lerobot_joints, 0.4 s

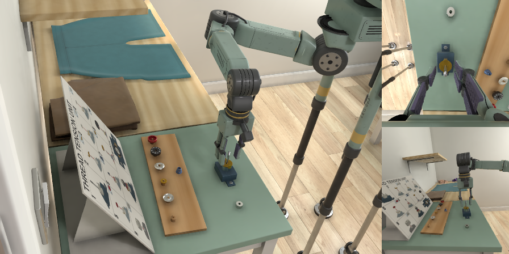R joints 22 97 -83 110 -81 94 -9, 614 258 80, 0 0 -100, 99 14 0, 41. Torso joints 609. Camera 969 1082 885, -21 -75 -63, -98 20 9
{"j1.pos": 21.7, "j2.pos": 97.0, "j3.pos": -83.2, "j4.pos": 109.6, "j5.pos": -81.2, "j6.pos": 94.1, "j7.pos": -9.3, "grip.pos": 34, "t1.pos": 608.7}

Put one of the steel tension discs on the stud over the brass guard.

{"j1.pos": 20.9, "j2.pos": 100.3, "j3.pos": -80.1, "j4.pos": 98.2, "j5.pos": -78.3, "j6.pos": 98.3, "j7.pos": -18.8, "grip.pos": 32, "t1.pos": 608.6}
